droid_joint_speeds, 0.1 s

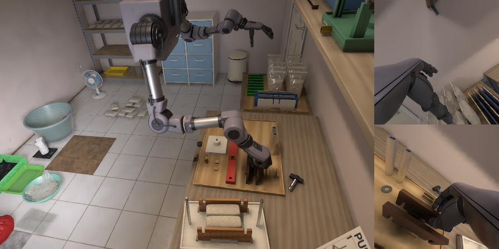R joints 2 16 99 15 -63 2, 497 -362 83, 0 0 -100, 100 0 0, 22, tips 14 28 125, 22 65 125, 5 65 125, -11 40 66, -27 37 59. L joints -8 51 132 19 -57 39, 499 380 347, 43 0 -90, -90 0 -43, 96, tips 15 12 123, 26 -105 124, 5 -106 125, -16 -106 122, -40 -102 103. Torso joints 558. Base. Camera 425 -1119 872, -22 76 -61, 97 21 -8

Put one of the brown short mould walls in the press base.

[0.00, 0.00, 0.00, 0.00, 0.00, 0.00, 0.83, 0.005, 0.035, 0.000, 0.001, -0.023, -0.007, 0.000, -0.025, 0.000, 0.000, 0.000, 0.000, 0.000, 0.000, 0.000, 0.01, -0.01, 0.00, 0.00, -0.01, -0.01, 0.00, 0.000, 0.000, 0.000, 0.000, 0.000, 0.000, 0.000, 0.000, 0.000, 0.000, 0.000, 0.000, 0.000, 0.000, 0.000, 0.000, 0.000, 0.000, 0.00]
